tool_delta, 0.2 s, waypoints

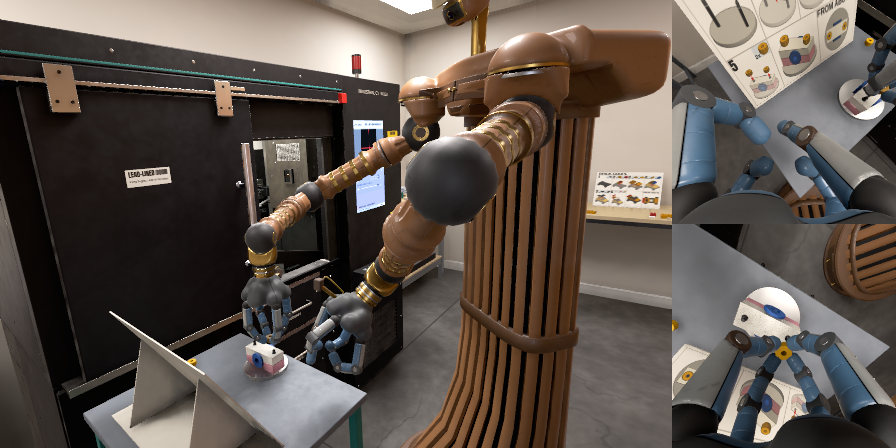R -212 517 930, -1 100 0, 57 0 -82, 19, tips 0 -20 178, 19 0 178, 0 19 178, -19 0 178. L -79 483 756, -69 71 -15, -64 -50 59, 14, tips 0 0 178, 34 0 132, 0 -34 132, -34 0 132. Base. Camera 1492, -1 22 98, 100 5 0

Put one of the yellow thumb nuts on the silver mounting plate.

R504507512499501500485t500511494i481500489m500482489r519500489 L500500500500500500501t500502501i500500500m500500500r500500500 B500500500
